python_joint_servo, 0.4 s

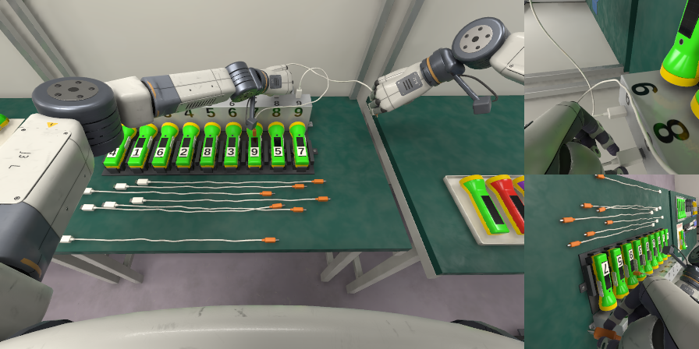R joints 98 60 -103 87 121 -57 -108, 612 -299 201, 57 0 -82, -34 91 -24, 1, tips 15 36 125, 16 58 126, 7 45 63, -10 43 56, -22 42 51. L joints 82 12 -102 60 56 -13 -26, 774 -47 150, 80 2 -60, -6 100 -6, 6, tips 15 -30 125, 15 -60 126, 7 -43 73, -10 -40 64, -21 -39 59. Torso joints 705. Base. Head 0 55. Camera 122 0 606, 57 0 -82, 0 -100 0
right.servo_j([1.706, 1.052, -1.794, 1.525, 2.108, -0.997, -1.881])
right.gripper.move(0.001)
right.move_thumb(0.015, 0.036, 0.125)
right.move_index(0.016, 0.058, 0.126)
right.move_middle(0.007, 0.045, 0.063)
right.move_ring(-0.010, 0.043, 0.056)
right.move_little(-0.022, 0.042, 0.051)
left.servo_j([1.438, 0.205, -1.779, 1.050, 0.977, -0.232, -0.456])
left.gripper.move(0.006)
left.move_thumb(0.015, -0.030, 0.125)
left.move_index(0.015, -0.060, 0.126)
left.move_middle(0.007, -0.043, 0.073)
left.move_ring(-0.010, -0.040, 0.064)
left.move_little(-0.021, -0.039, 0.059)
torso.move(0.705)
base.move(0.000, 0.000, 0.000)
head.move(0.001, 0.961)

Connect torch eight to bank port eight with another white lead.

right.gripper.move(0.000)
right.move_thumb(0.015, 0.044, 0.122)
right.move_index(0.017, 0.049, 0.122)
right.move_middle(0.006, 0.045, 0.063)
right.move_ring(-0.010, 0.042, 0.056)
right.move_little(-0.021, 0.041, 0.052)
left.servo_j([1.453, 0.202, -1.792, 1.046, 1.005, -0.228, -0.466])
left.gripper.move(0.000)
left.move_thumb(0.016, -0.045, 0.121)
left.move_index(0.018, -0.045, 0.121)
left.move_middle(0.006, -0.044, 0.072)
left.move_ring(-0.010, -0.040, 0.063)
left.move_little(-0.020, -0.039, 0.057)
